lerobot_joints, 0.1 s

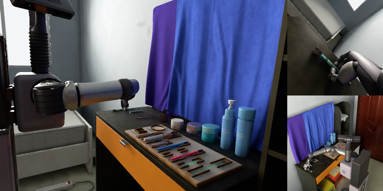R joints 94 -2 83 58 -64 -53 -33, 514 216 747, 0 0 -100, 7 100 0, 1, tips 15 29 90, 16 48 91, 5 37 61, -8 34 55. Torso joints 557. Base. Camera 6 -849 1061, 51 84 -18, 86 -51 3
{"j1.pos": 93.5, "j2.pos": -2.3, "j3.pos": 82.6, "j4.pos": 58.0, "j5.pos": -63.9, "j6.pos": -53.0, "j7.pos": -33.0, "grip.pos": 1, "thumb_x.pos": 14.9, "thumb_y.pos": 28.8, "thumb_z.pos": 89.9, "index_x.pos": 15.5, "index_y.pos": 47.6, "index_z.pos": 90.6, "middle_x.pos": 5.3, "middle_y.pos": 36.9, "middle_z.pos": 60.9, "ring_x.pos": -8.3, "ring_y.pos": 33.7, "ring_z.pos": 54.6, "t1.pos": 556.8, "forward.pos": 0.0, "left.pos": 0.0, "turn_left.pos": 0.0}

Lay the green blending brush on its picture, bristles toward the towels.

{"j1.pos": 94.6, "j2.pos": -2.3, "j3.pos": 83.0, "j4.pos": 58.2, "j5.pos": -63.4, "j6.pos": -53.7, "j7.pos": -32.6, "grip.pos": 0, "thumb_x.pos": 14.9, "thumb_y.pos": 31.9, "thumb_z.pos": 88.5, "index_x.pos": 15.4, "index_y.pos": 44.8, "index_z.pos": 90.1, "middle_x.pos": 5.3, "middle_y.pos": 36.9, "middle_z.pos": 58.2, "ring_x.pos": -8.3, "ring_y.pos": 33.7, "ring_z.pos": 52.2, "t1.pos": 556.9, "forward.pos": 0.0, "left.pos": 0.0, "turn_left.pos": 0.0}
